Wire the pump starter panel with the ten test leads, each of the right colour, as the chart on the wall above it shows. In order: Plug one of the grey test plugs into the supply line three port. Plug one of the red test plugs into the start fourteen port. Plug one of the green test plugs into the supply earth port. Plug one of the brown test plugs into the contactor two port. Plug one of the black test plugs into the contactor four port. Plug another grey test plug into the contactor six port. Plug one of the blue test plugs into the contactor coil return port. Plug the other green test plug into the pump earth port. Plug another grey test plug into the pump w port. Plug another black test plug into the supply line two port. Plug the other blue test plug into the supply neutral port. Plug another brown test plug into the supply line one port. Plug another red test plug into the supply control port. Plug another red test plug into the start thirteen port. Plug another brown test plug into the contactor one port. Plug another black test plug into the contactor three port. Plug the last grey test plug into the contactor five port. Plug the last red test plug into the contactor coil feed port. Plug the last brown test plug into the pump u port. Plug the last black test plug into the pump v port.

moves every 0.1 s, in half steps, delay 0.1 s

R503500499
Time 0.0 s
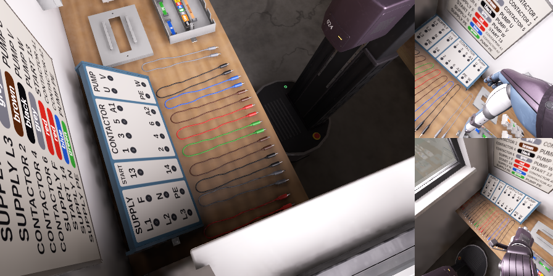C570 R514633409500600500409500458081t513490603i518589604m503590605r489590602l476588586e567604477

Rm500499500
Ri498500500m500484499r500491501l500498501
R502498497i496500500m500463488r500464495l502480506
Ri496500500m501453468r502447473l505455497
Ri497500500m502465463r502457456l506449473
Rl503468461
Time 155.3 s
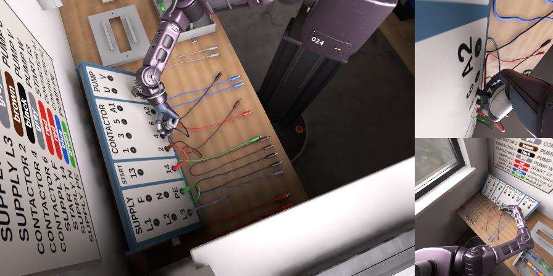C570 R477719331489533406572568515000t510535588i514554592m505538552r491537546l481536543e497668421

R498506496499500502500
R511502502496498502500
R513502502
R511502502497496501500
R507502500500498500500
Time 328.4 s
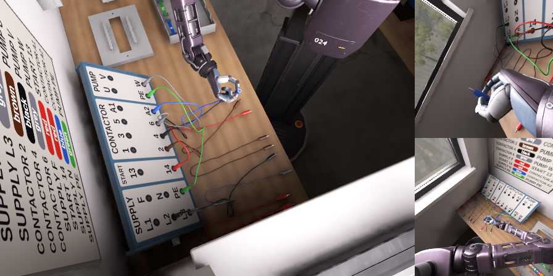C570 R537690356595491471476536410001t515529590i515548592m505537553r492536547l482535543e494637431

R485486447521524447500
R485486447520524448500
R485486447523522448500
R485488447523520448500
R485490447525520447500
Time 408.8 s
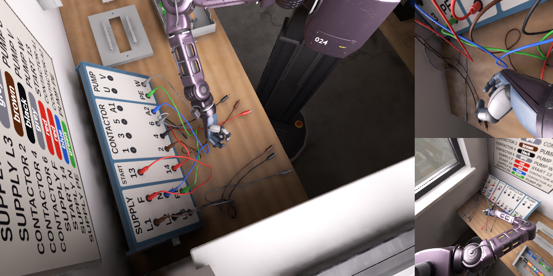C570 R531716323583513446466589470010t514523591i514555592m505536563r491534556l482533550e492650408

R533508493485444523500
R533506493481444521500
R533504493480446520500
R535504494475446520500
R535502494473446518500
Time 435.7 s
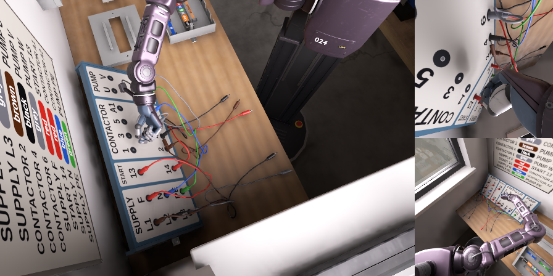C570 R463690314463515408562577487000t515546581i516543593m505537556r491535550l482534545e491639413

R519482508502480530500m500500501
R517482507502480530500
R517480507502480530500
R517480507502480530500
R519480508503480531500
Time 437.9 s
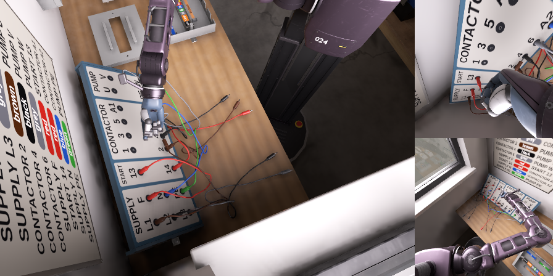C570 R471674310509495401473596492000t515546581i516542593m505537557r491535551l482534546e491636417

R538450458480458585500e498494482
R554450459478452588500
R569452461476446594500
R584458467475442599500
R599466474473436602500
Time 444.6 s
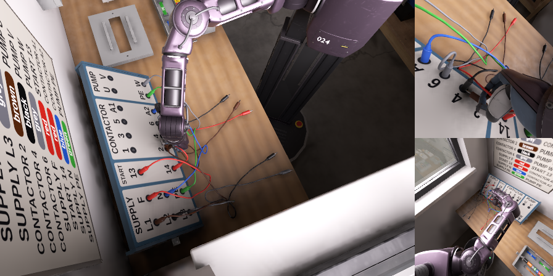C570 R481717323443581486577558527000t515531589i517540590m506537556r492533553l482533548e497637375

R479514496t500492503i498516502m499500504
R479514496t499493501i498513502m499501504l500500501
R482512498i498510503m500500504
R494500501t500499500i498508503m500500505
R511486505t500499500i498508503
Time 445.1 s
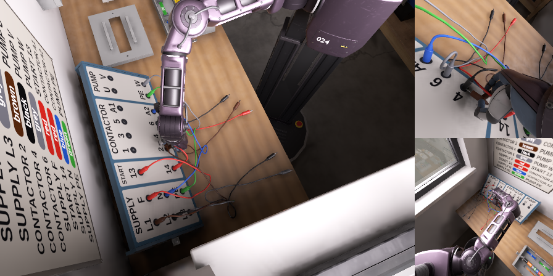C570 R480716323443581487576559527010t514524590i515555591m505538561r492533555l482533549e497636376

R524470507m500499504
R537456510i499502501m500498504
R544446510i500497499m500498502
R542448509i501496499m500500499
R526466505m500500497
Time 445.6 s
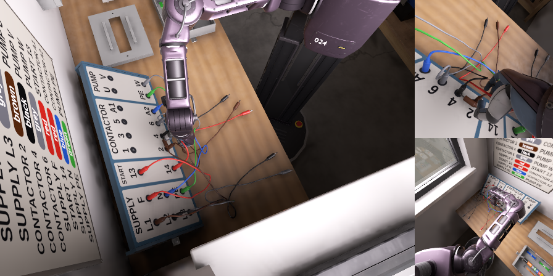C570 R487708324442580487576559526012t514523590i514559592m505536565r492533555l482533550e495631380

Ri500498499l501500501
Ri500499500m500500499
R502500501i500499500
hold
hold
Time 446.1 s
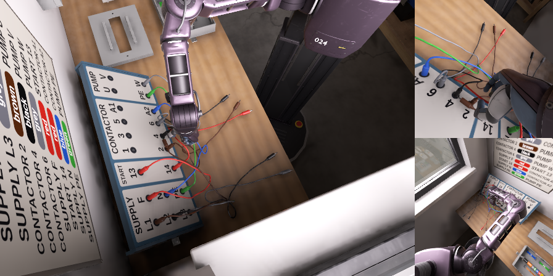C570 R489705325442580487576559526010t514523590i514556592m505536562r492534555l482533550e495629381

R505500489490506501500
R508502474477516502500
R507504471470522502500
R504506479467522502500e489518531
R498508484467522502500e487522537
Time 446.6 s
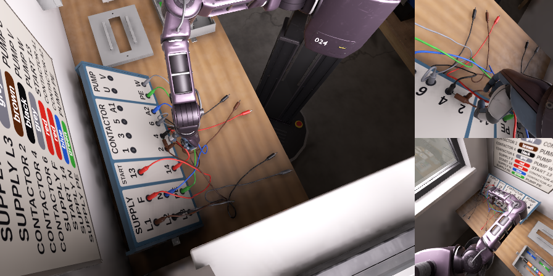C570 R489706320439577482577563509010t514523590i514556592m505536562r492534555l482533550e495629382

R494512487467522502500
R484522485470520502500
R476532482474516502500
R467538481484510502500
R463542483
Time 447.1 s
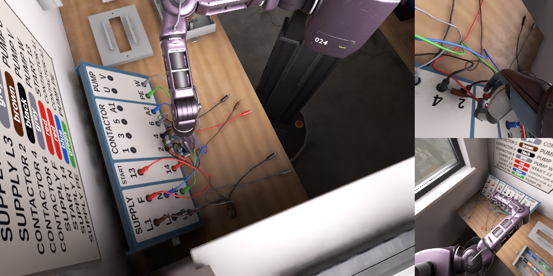C570 R485711316434571474575563480010t514523590i514556592m505536562r492534555l482533550e493634388

R468536486
R478526490
R489514495
hold
R500500500
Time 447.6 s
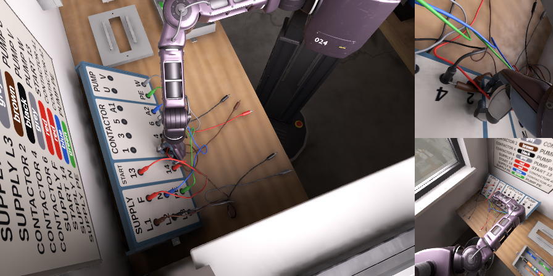C570 R478718313434571474575562479010t514523590i514556592m505536562r492534555l482533550e494639384

Rt500504500i500495500
hold
Ri501495500
Rt501502500i501495500
Ri501495500
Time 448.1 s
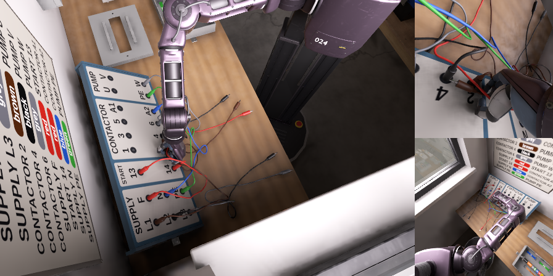C570 R478718313434571474575562479004t514527590i515551592m505536562r492533555l482533550e494639384

Rt500502500i500495500
Rt500497500i501494499
Ri501494499
Ri501494499
hold
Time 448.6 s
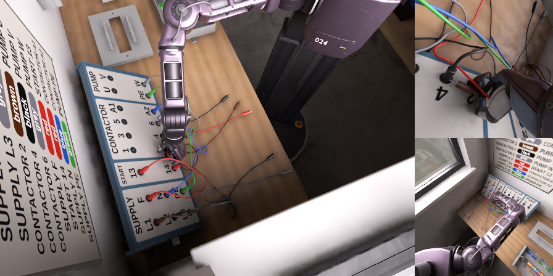C570 R478718313434571474575563479002t515526590i516544592m505536562r492533555l482533550e494639384

Ri501495498
Rt500503499i500498498l500500499
Rt500503500i500497498
Rt500505500i500498499
Rt499505501
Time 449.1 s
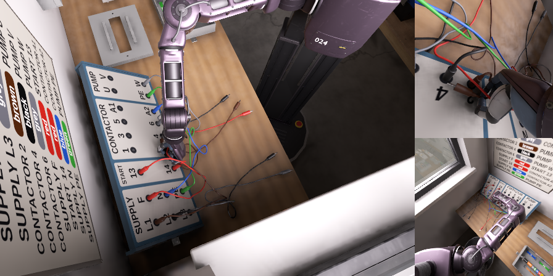C570 R478718313434571474575563479000t515527590i516541591m505536562r492533555l482533550e494639384

Rt499506500
Rt500506500i500499500
Rt500502499i500498499
Rt500505497i501495497m500500499
Rt501508495i502492495m500500497r500500498l500500498
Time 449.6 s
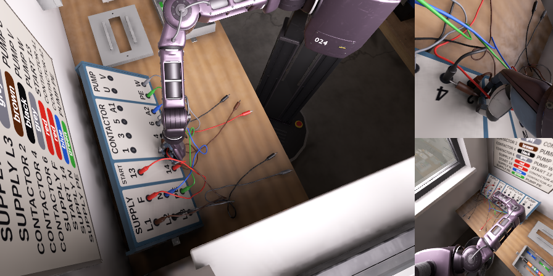C570 R478718313434571474575563479000t515530592i516542592m505536562r492533555l482533550e494639384

Rt501509495i502492494
Rm500500497r500500497l501500498
Rm500500497l501501498
Rr500500498
Rm500500497r500500498l500500498
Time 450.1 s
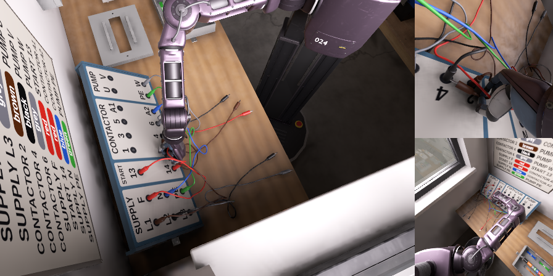C570 R478718313434571474575563479000t515530591i516542592m505537558r492533552l483534547e494639384

Rt500508495i501493495l500500499
Rt500503497i500500498m500500501r500500501l500500501
Rt500497499i499509500m500500505l500500502
Rt499493500i498513500r500501504l500500503
Ri498513500m500500502
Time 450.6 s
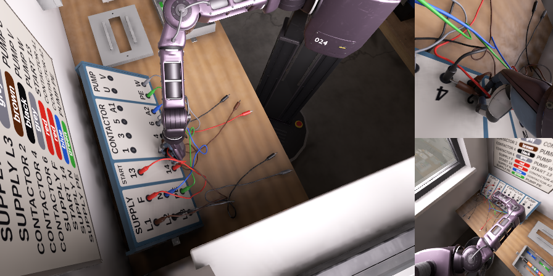C570 R478718313434571474575563479000t515529590i516546591m505536559r492533552l482534547e494639384

Ri498510500m500500502r500501503
Rr500500502l500500501
Ri499503500
hold
R504498501l500499501
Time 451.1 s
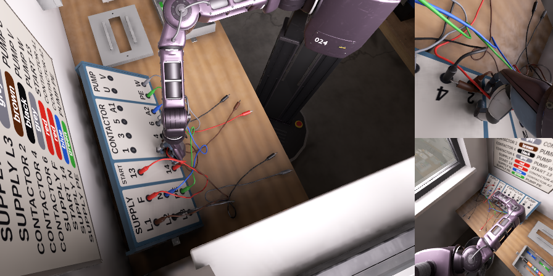C570 R478718313434571474575562479012t514523591i514559591m505536562r492534556l482534549e494639384

R508494503i500499500
R513488506i500498500
R521478509i500497500
R533466512
R542456516i500498500
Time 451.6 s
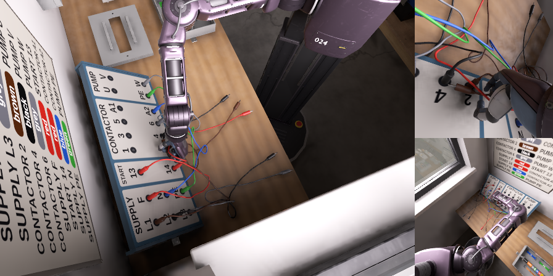C570 R482714314434571474575563479011t514523591i514557591m505536562r492534556l482533550e493637386

R546450518
R542450516
R527454513
R509458508l501500500
R488460504e498482513
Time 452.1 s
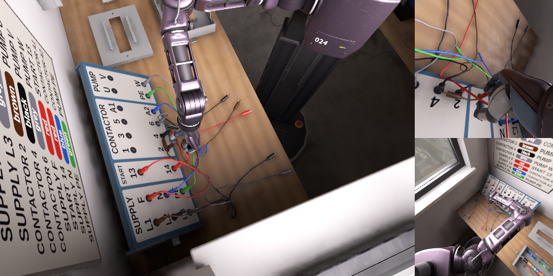C570 R490704318434570474575563479010t514523591i514556591m505536562r492534556l482533550e492633391

R478468500
R485482497
hold
hold
hold
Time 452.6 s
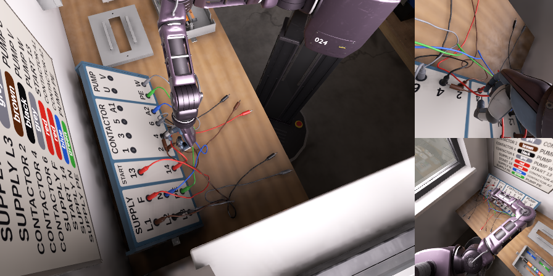C570 R486699318434571474575562479010t514523591i514556591m505536562r492534556l483533550e492630393

hold
hold
hold
hold
hold
